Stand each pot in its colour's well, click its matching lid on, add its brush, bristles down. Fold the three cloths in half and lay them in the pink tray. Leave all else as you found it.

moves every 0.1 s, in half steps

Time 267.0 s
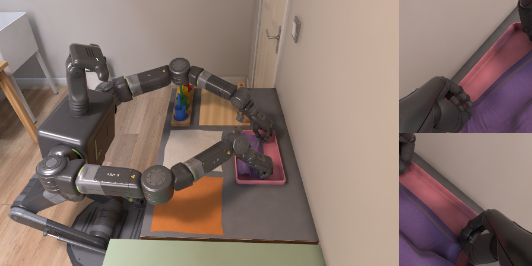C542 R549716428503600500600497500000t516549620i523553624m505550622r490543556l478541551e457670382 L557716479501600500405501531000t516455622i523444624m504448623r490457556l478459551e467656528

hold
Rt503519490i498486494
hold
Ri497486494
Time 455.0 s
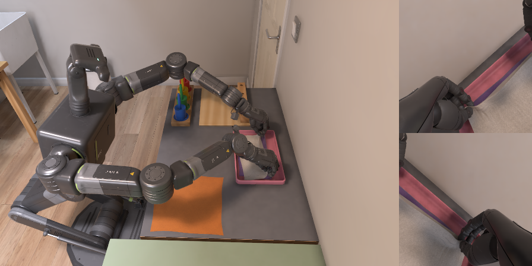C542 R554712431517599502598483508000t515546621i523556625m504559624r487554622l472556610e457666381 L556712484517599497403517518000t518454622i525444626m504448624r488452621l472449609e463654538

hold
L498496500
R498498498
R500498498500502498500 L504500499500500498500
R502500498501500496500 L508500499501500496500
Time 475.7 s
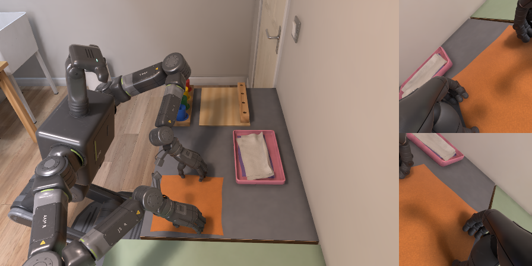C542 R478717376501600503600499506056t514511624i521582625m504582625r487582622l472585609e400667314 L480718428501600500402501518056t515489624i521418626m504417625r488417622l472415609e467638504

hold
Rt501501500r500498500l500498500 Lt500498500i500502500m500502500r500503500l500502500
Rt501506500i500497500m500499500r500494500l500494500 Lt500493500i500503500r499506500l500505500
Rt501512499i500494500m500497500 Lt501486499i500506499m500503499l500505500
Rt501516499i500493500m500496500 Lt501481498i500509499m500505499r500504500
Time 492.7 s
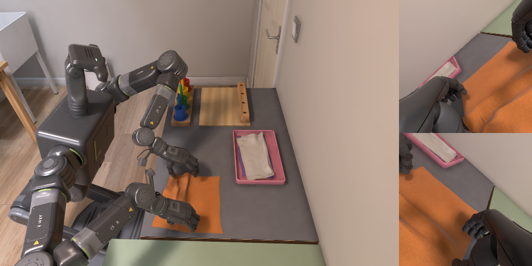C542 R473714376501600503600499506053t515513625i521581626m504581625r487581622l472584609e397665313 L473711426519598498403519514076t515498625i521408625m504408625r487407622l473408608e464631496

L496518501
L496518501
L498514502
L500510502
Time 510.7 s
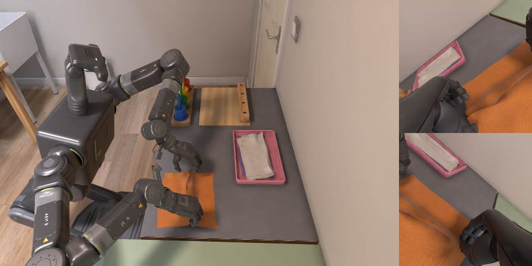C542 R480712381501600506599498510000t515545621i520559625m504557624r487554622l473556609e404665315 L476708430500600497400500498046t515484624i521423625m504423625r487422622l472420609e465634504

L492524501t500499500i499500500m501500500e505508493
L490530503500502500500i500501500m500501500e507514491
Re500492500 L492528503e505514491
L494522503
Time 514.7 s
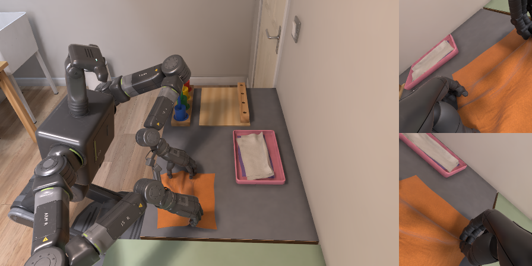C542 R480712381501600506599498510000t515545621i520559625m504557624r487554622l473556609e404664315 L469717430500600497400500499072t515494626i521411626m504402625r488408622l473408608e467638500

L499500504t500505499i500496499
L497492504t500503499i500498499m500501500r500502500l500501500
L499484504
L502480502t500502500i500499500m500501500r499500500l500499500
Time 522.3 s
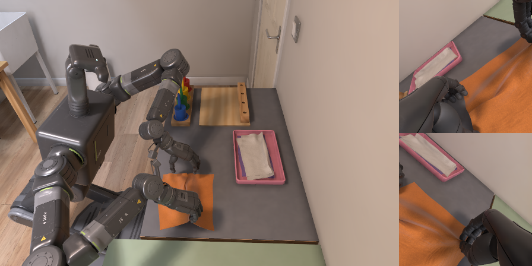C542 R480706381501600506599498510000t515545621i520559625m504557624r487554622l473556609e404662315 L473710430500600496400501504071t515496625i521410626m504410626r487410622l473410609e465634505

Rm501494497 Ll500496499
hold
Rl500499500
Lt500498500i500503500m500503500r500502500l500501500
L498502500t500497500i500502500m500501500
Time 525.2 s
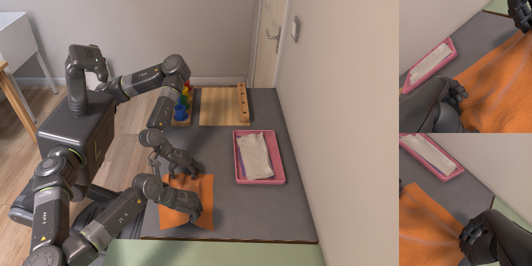C542 R480706381501600506599498510000t515546621i521559625m504557624r487554622l473556609e404662315 L472718429501600497400501502062t515494624i521417625m504417625r487416621l472413610e467637500

Lt500507499i500495500m500488500r500495500l500497499
Lt500506500m500489501l500497499
Lt500505500i500495500m500489501r500495500l500496499
Lt500499500m499489500l500497499
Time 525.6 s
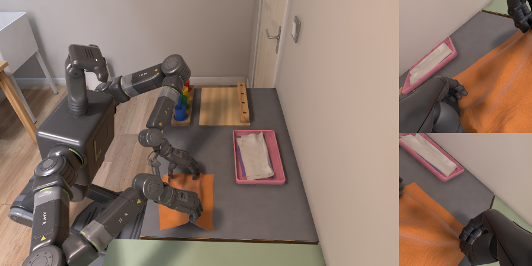C542 R480706381501600506599498510000t515546621i521559625m504557624r487554622l473556609e404662315 L472718429501600497400501502077t515502624i521411625m504409625r487410621l472408608e467637500

Lt500499500i500495500m499487500r500495500l500496499
hold
Lt499501501i500496500m500490500r500496500l500496498
Lt500502501i500497500m500491500r500497500l500497499
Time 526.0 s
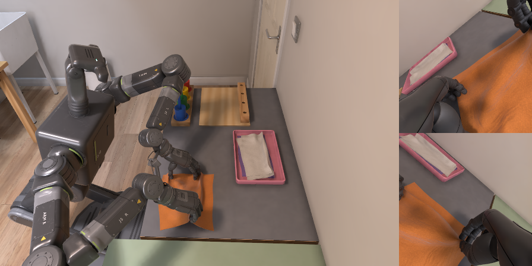C542 R480706381501600506599498510000t515546621i521559625m504557624r487554622l473556609e404662315 L472718428501600497400501502082t515501624i521406625m504401625r487405621l472405607e467638500

hold
Lm500495500
Lt499505499i500497500m500498500r500497500l500498499
Lm500499500
Lt499509499i500496500m500497500r500495500l500496498
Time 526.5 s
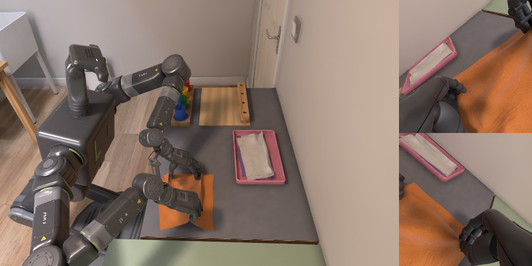C542 R480706381501600506599498510000t515546621i521559625m504557624r487554622l473556609e404662315 L472718429500600497400500502088t515502625i521402625m504396625r487402621l472402606e467638500

Lt500508499m501498500
Lt500508498i500497500m501497500r500496500l500497498
Lt500508497i500497500
Lt500510496i500496499m500495499r500496500l500497498
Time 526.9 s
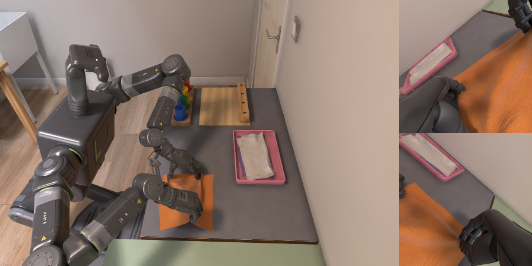C542 R480706381501600506599498510000t515546621i521559625m504557624r487554622l473556609e404662315 L472718429501600497400501502096t515508624i521397625m504396625r487397622l472399604e467638500

Lt500511496m500494499
hold
Lm500497500
Lt501504498
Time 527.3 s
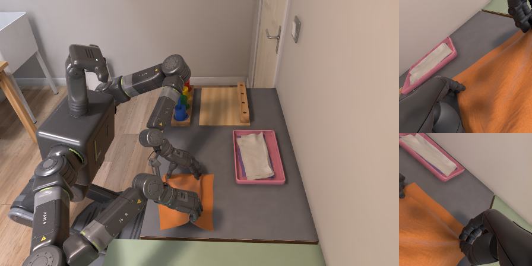C542 R480706381501600506599498510000t515546621i521559625m504557624r487554622l473556609e404662315 L472718429501600497400501502096t514515621i521396625m504392625r487394622l472396602e467638500

Lt501501500
Lt502497501m500499501
Lt502496502m500500501
Lt502496502
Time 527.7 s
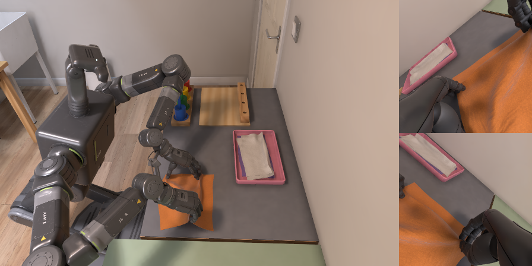C542 R480706381501600506599498510000t515546621i521559625m504557624r487554622l473556609e404662315 L472718429501600497400501502096t516516621i521396625m504392625r487394622l472396602e467638500

Lt502496502m500501500
Lt500496501
Lt499496501
Lm500501500
Lm500502500
Lt499501500
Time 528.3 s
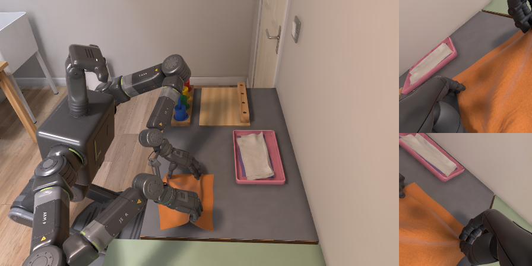C542 R480706381501600506599498510000t515546621i521559625m504557624r487554622l473556609e404662315 L472718429501600497400501502096t516510623i521396625m504392625r487394622l472396602e467638500

hold
Lt499502500m499503501
hold
hold
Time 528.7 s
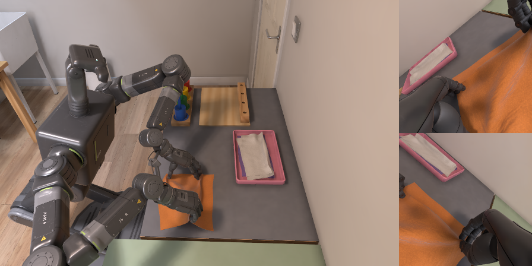C542 R480706381501600506599498510000t515546621i521559625m504557624r487554622l473556609e404662315 L472718429501600497400501502096t515511623i521396625m504393625r487394622l472396602e467638500

hold
Lm500503500
L498498502m500504500
L498490502m500504501
L498484502t500497501i500501500m500507501r500502500l500501501
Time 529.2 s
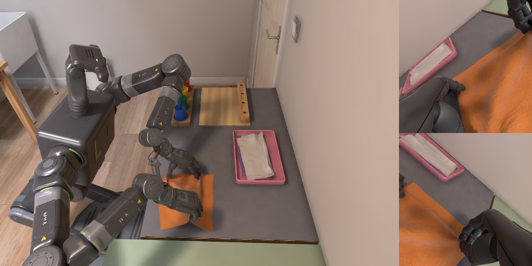C542 R480706381501600506599498510000t515546621i521559625m504557624r487554622l473556609e404662315 L472717428500600497400501502096t515512623i521396625m504396626r487394622l472396602e467637500

L500484502m500503500
L502488502t500495501i500502500m500502499r500503500
L502490502t500493502m500499500r500506500l501505503
L502492502t500487502i500501500m500501500r500506500
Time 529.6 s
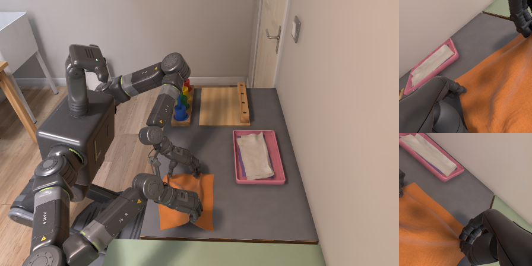C542 R480706381501600506599498510000t515546621i521559625m504557624r487554622l473556609e404662315 L472715429500600497400500502089t515505625i521403627m504399625r487400622l472400604e467636501

L502494502t500497500i500498499m500503500l500503501
L504496501t500499499m500505500r500504500l500502501
Lt500502499m500505500
L502498502t500497500i500499498m500505500r500505500l500502501
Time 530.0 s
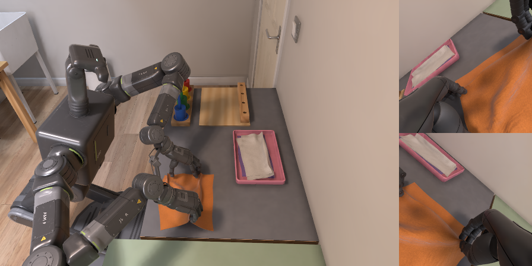C542 R480706381501600506599498510000t515546621i521559625m504557624r487554622l473556609e404662315 L473714428500600497400500502082t515502625i521405627m504403625r487404622l472402606e466636502

L502500502i500503498m500505500
L504500503t500496500m500505500r500505500l500502501
L504500503t500496500i500501499m500505500l500505502
L504498503i500504500m500505500r500505500l500507503
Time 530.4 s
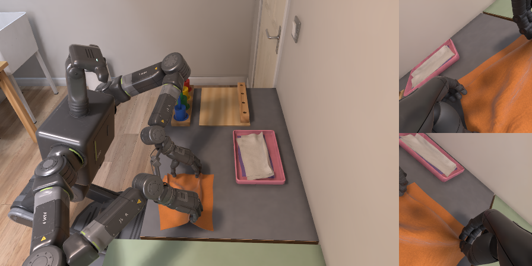C542 R480706381501600506599498510000t515546621i521559625m504557624r487554622l473556609e404662315 L474715429500600497400500502072t515497625i521408625m504411625r487410622l472407608e467636502

L502498502t500497500i500505500m500504500l500502501
L502498502t500497500i500505500m500505500r500505500l500504501
L502498502t500497500i500505500m500504500r500504500l500505501
L504500503t500496500i500505500m500505500r500505500l500506500
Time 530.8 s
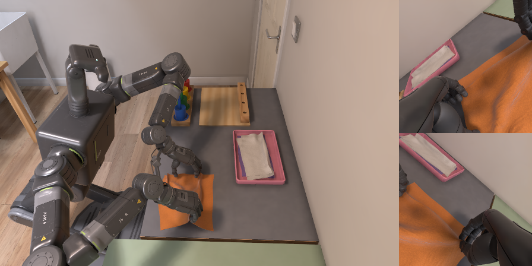C542 R480706381501600506599498510000t515546621i521559625m504557624r487554622l473556609e404662315 L475715429500600497400500502064t515494625i521414625m504416625r487415622l472412609e467637502

Li500505500m500504500r500504500l500505500
L502498500t500494500i500505500m500505500r500505500l500504500
L502498500t500496500i500505500m500504500r500504500l500504500
L502500502t500496500i500505500m500504500r500504500l500504500
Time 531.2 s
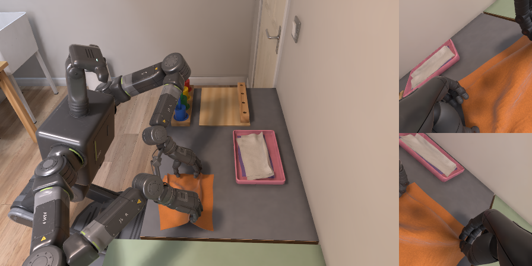C542 R480706381501600506599498510000t515546621i521559625m504557624r487554622l473556609e404662315 L476715428500600497400500502051t515488625i521421625m504422625r487421622l472419609e467637502

L502508502t500496500
L500512502t500496500
L498514502t500498500i500502500m500501500
L498510502t500492499i500505500m500503500
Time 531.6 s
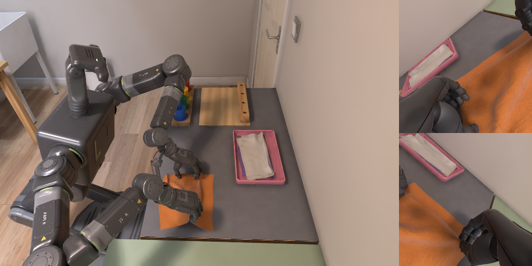C542 R480706381501600506599498510000t515546621i521559625m504557624r487554622l473556609e404662315 L476717429500600497400500502046t516484625i521424625m504424625r487423622l472421609e467639502

Lt500497500i500501500m500501500r500502500l500503500
Lt500498500i500498500m500499500r501500500l501500500
Lr500499500
Lr500499500l500499500
hold
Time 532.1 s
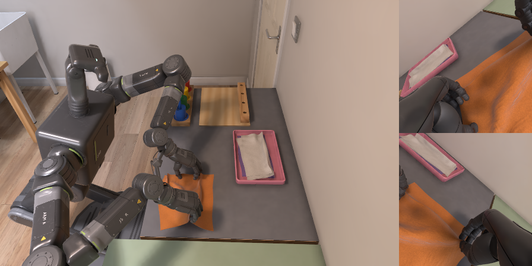C542 R480706381501600506599498510000t515546621i521559625m504557624r487554622l473556609e404662315 L476718428500600497400500502044t515482624i521424625m504423625r488423622l473421609e468639502

hold
L500502502t500499500i500501500r500502500l500502500
Lt500494499i500503500m500501500r500506500l500505500
L502502502t501488498i500506499m500503500
Lt501480496i500509498m500505499l500503500
L502502502t501479495i500511498m500506499r500502500l500503500
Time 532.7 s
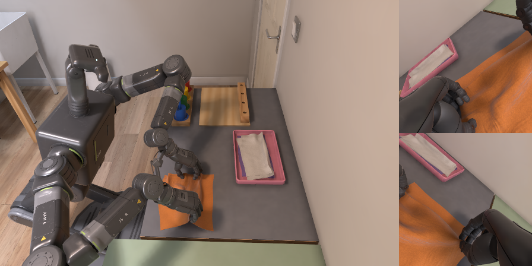C542 R480706381501600506599498510000t515546621i521559625m504557624r487554622l473556609e404662315 L476718428500600497400500502034t516476623i521428625m504425625r488429622l472426609e468639502

Lt501488497m500505499r500503500l500504500
L500500502t500498500i500503500m500504500r500504500l500504500
Lt500503502m500503501r500504500l500504500
L500500502t499506503i500498501m500502501r500501500l500501500
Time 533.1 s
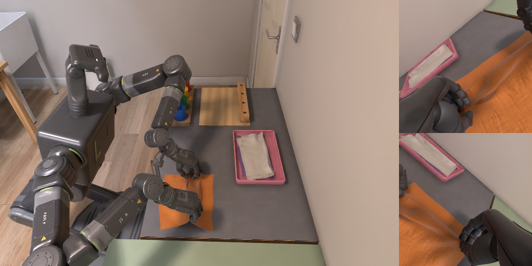C542 R480706381501600506599498510000t515546621i521559625m504557624r487554622l473556609e404662315 L477718428501600497400501502014t516462621i521436624m504430624r488433622l472431609e468639502

L500500502t499510503i500496501m500501501r500498500l500498500
Lt499512503i500495502m500500501r500496500l501496500
L500500502i500496501m500499501
Lt500508501
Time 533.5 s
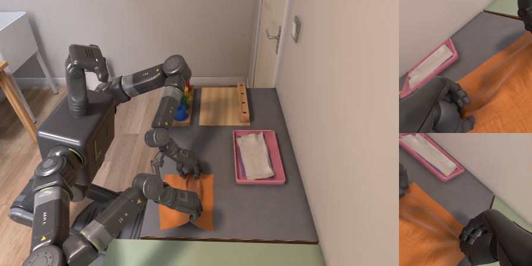C542 R480706381501600506599498510000t515546621i521559625m504557624r487554622l473556609e404662315 L478718428501600497400501502024t515470624i521432625m504431625r488430622l472428609e468639502

Lt500508501
Lt500508501i500498500m500498501
L498502502t500508501
Lt500506501i501499500m500499501r500501500l500501500
Li501501500
L496502501t500502501i500502500m500500501r500502500l500502500
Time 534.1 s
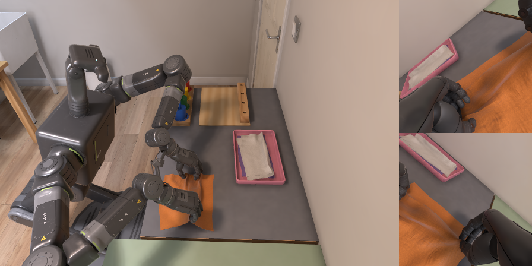C542 R480706381501600506599498510000t515546621i521559625m504557624r487554622l473556609e404662315 L478718428501600497400501502028t515474624i521430625m504432625r488430622l473428609e468639502

L494502501t500497500r500506500l500506500
Lt501489497i499505499m500503499
L494502501t502482495i500509498m500506498r500505500l500505500
L492502503t502481494i500510497m500507498
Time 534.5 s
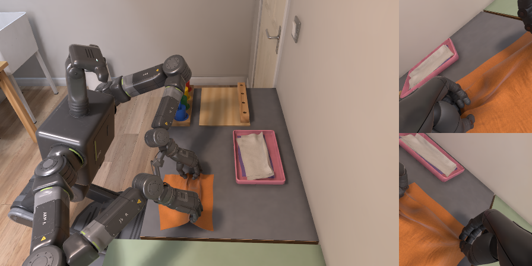C542 R480706381501600506599498510000t515546621i521559625m504557624r487554622l473556609e404662315 L477718428501600497400501502015t516464622i521436624m504433625r488436622l473434609e468639502

Lt501487496i500508498m500507499r500502500l500502500e497494494
L494500501r500502500l500502500
L494500501t500497499r500503500l500502500
Lt500500501i500503500m500503500r500503500l500503500
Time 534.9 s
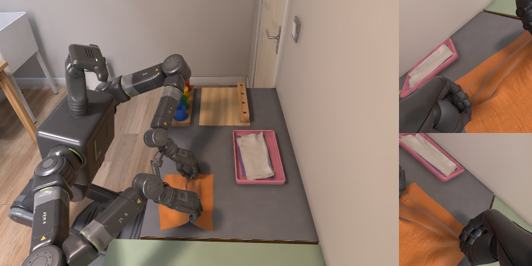C542 R480706381501600506599498510000t515546621i521559625m504557624r487554622l473556609e404662315 L476718428501600497400501502000t517454619i521440623m504438624r488439622l473437609e467638502

Lt499504502i500501500m500502500
Lt499506503i500500501r500502500l500502500
Lt499506503r500502500l500502500
Lt499506502i500499501m500501501
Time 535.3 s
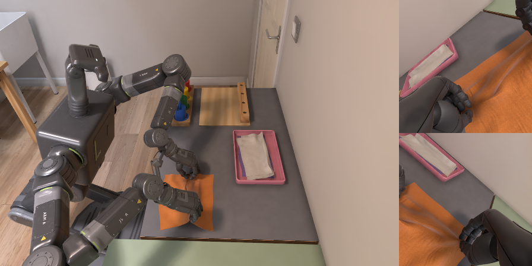C542 R480706381501600506599498510000t515546621i521559625m504557624r487554622l473556609e404662315 L476718428501600497400501502004t516459622i521441624m504439624r488441622l472439609e467638502

Lr500502500l500502500
Lt499504501
Li500499500
Lt500503501
hold
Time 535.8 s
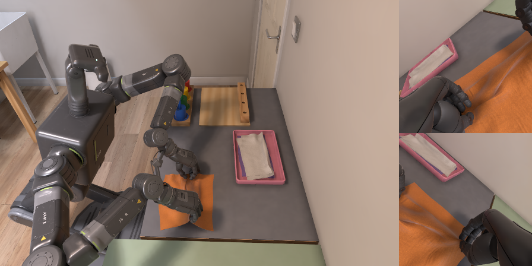C542 R480706381501600506599498510000t515546621i521559625m504557624r487554622l473556609e404662315 L476718428501600497400501502009t515463623i521439625m504439625r488444622l472442609e467638502

hold
Li500499501
Lt500503501
Lt499504501i500499500m500499500r500499500l500499500
Lt499506501i500497500m500497500r500495500l500495500
Lt499508501i500496500m500495501r500491500l500491500
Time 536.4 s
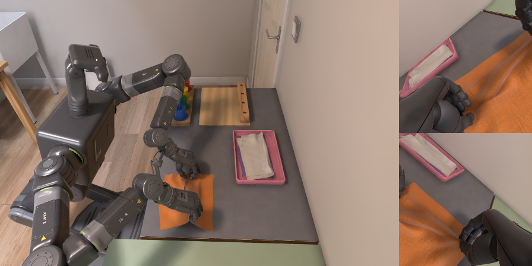C542 R480706381501600506599498510000t515546621i521559625m504557624r487554622l473556609e404662315 L476718428501600497400501502012t516465624i521438625m504438624r488441622l472439609e467638502

Li500496500m500495501r500491500
Lt499509501i500496500m500495501l500495500
Lt500509501i500496501m500495501
Lt500509501m500495501
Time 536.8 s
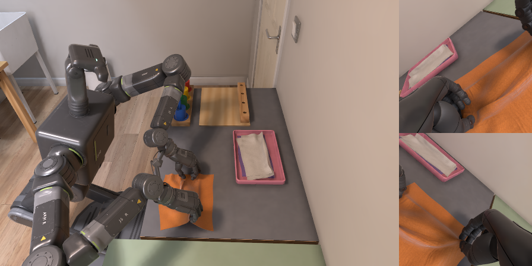C542 R480706381501600506599498510000t515546621i521559625m504557624r487554622l473556609e404662315 L476718428500600497400500502020t515469624i521434625m504435625r488433622l472432609e467638502

Lt500509501m500495501l500499500
Lt499511501i500496500m500493501r500498500l500497500
Lt499509501l500498500
Lt499511501i500493500m500492501r500496500l500496500
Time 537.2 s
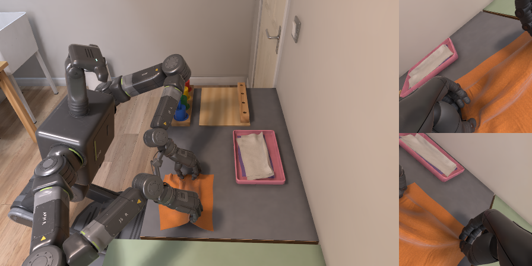C542 R480706381501600506599498510000t515546621i521559625m504557624r487554622l473556609e404662315 L476718428500600496400500502029t515475624i521431625m504431625r488431622l472430609e467638502

hold
Lt499513500i500496500m501491501r500496500l500495500
Li500499500l500497500
Lt500513500i500498500m500490501r500496500l500495500
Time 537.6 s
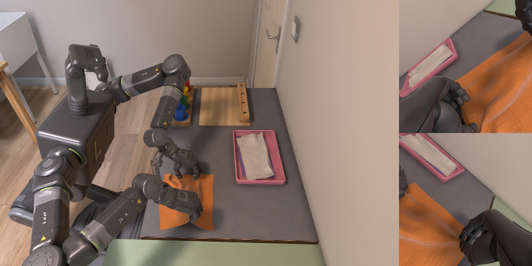C542 R480706381501600506599498510000t515546621i521559625m504557624r487554622l473556609e404662315 L476718428500600496400500502041t515483624i521426625m505426625r488427622l472425609e467638502

Lt500510500i500498500r500496500
Lt500509500i500495500m500489501r500495500l500496500
Li500494500m500489501r500496500l501496500
Li500493500m500488501r500496500l501496500
